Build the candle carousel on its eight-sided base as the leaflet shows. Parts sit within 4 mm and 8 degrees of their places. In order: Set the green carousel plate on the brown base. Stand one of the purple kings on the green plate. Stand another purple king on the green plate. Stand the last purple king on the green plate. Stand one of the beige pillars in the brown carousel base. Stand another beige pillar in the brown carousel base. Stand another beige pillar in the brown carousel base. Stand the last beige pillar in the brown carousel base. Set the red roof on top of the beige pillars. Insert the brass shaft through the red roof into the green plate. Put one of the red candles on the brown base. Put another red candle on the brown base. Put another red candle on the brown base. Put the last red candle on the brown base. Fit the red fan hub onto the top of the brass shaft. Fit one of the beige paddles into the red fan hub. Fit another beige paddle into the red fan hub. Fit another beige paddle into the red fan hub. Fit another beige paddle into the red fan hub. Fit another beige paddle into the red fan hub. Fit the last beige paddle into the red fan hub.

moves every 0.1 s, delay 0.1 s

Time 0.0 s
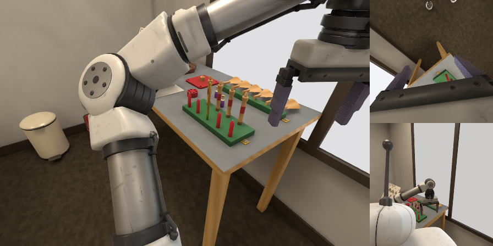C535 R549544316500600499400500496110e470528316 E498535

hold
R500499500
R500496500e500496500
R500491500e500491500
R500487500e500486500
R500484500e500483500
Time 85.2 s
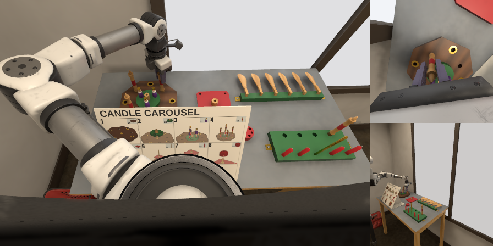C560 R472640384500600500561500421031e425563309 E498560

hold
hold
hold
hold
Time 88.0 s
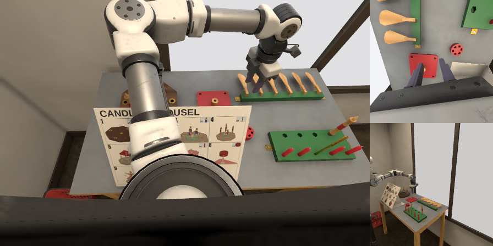C560 R560623359500600500531500405040e470553337 E498560

R562500475500508499500
R562499475500508499500
R563498475500509499500
R563497475501509499500
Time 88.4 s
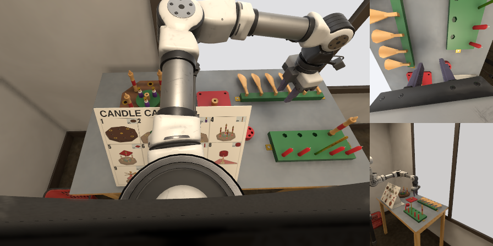C560 R586623348500600499519500402040e493554341 E498560

R562496476501509499500
R562495476500508500500
R562495477500507500500
R561495478500505499500
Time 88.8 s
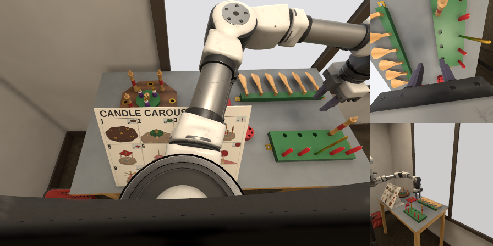C560 R612622338499600500507500400040e519556339 E498560

R557495481
R549496485500501499500
R539499489
R525504493
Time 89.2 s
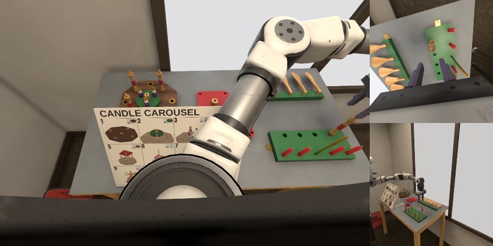C560 R634621331499600499503499400040e542558329 E498560

R513508497
R504506499
hold
R500500500
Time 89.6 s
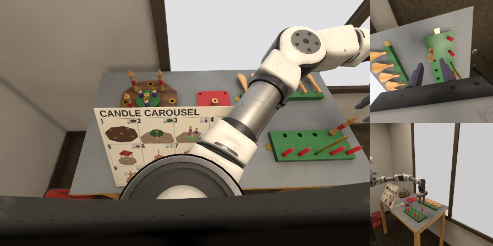C560 R639623329500600499503499400040e549560325 E498560

hold
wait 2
R500508501
R500517502
R500523502
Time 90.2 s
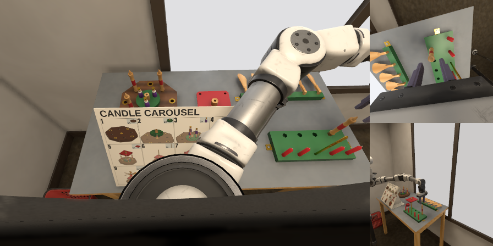C560 R639624329500600500503500400040e549561325 E498560

R500524501
R501525500
R501525500
R500522500
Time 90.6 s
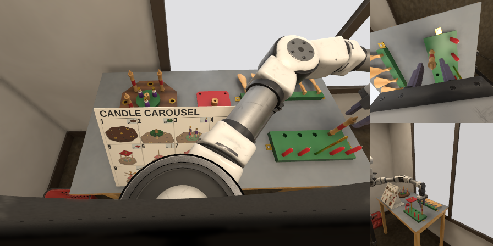C560 R639634330500600499503499400040e549566325 E498560

R500517500500500500460
R500508500
R500503500
hold
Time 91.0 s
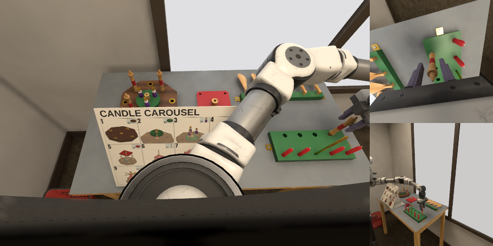C560 R639641330500600500504500400040e550569325 E498560

hold
hold
hold
hold
R500488500
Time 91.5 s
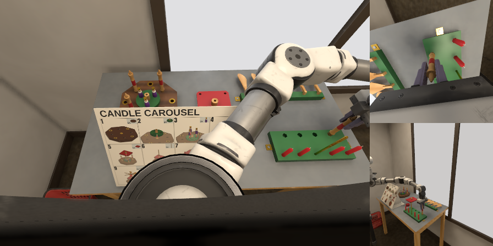C560 R639641330500600500503500400019e550569325 E498560

R499478500
R496474500
R489479501
R473484504
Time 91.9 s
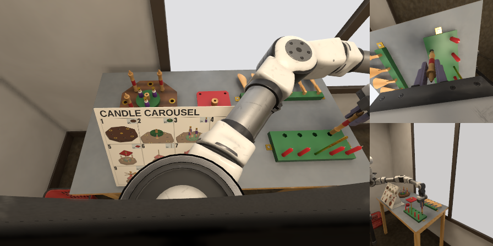C560 R638633330500600500503500400019e549566326 E498560

R456488506
R441492509500501501500
R434495510500502501500
R431499511500503501500
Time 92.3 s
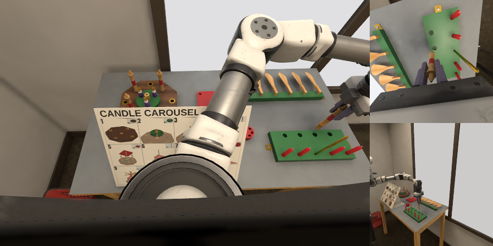C560 R619628333500600500502500400019e532560335 E498560

R430501511499503501500
R430502511499503501500
R430503511499503501500
R431504511500503501500
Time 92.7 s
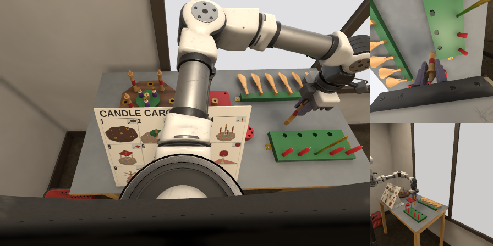C560 R590628337501600500498500400019e504556341 E498560

R431504511500503501500
R430504511500503501500
R430504511499503501500
R431504510499503501500
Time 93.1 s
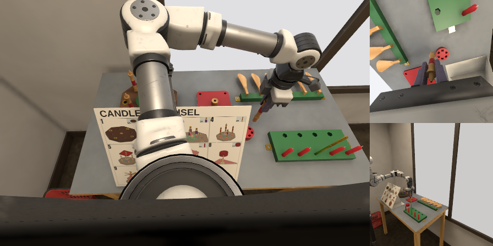C560 R562629342500600501494501400019e476554339 E498560

R431503510499503501500
R431503511500503501500
R431503511500503501500
R431502510500503501500e446504461
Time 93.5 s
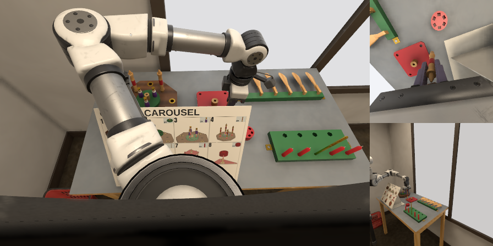C560 R533630346500600500489500401019e449554328 E498560

R432501510499503500500e451504458
R432501510499503500500e457502456
R432501510500503501500e462501455
R433500510500502501500
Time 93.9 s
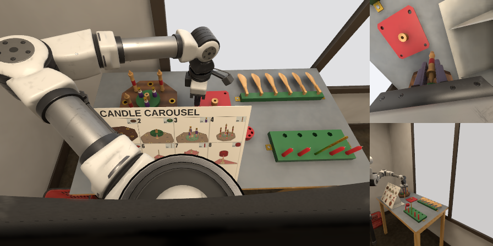C560 R505631351501600500485500401019e428555311 E498560

R437500509500502501500
R445501508
R455503506
R469506504
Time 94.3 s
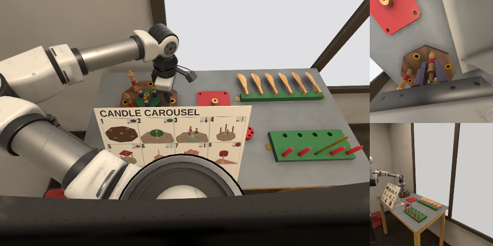C560 R480631354500600500483500402019e417556294 E498560

R481507502
R492505501
R497501501500500500500
R500500500
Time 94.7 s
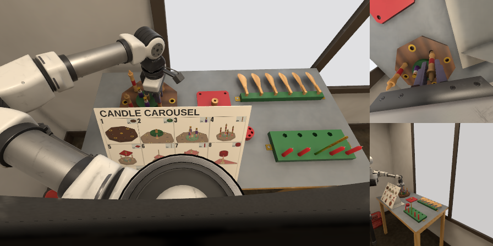C560 R473634355500600500482500402019e414557289 E498560

hold
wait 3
R501502501500500499500
R501505501501500498500
R500508501501500498500
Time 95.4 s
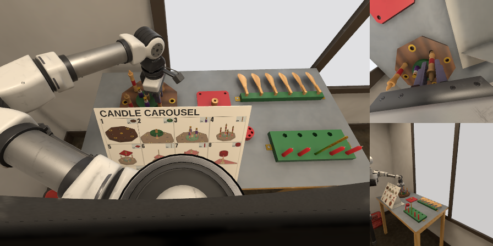C560 R473634355500600500482500402019e414558289 E498560

R500509500
R500511500
R500512500
R500508500
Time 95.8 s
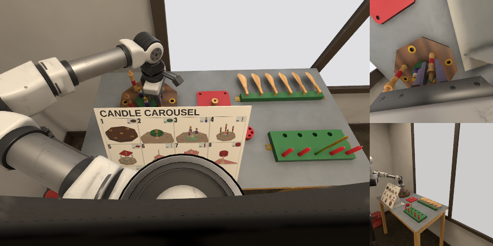C560 R473638355502600501482501402019e413560288 E498560

R500503500
hold
hold
R500501500500500500514
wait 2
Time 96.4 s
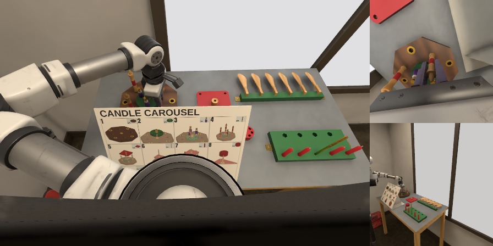C560 R473639355502600501482501402019e413561289 E498560

R500501500
hold
hold
hold
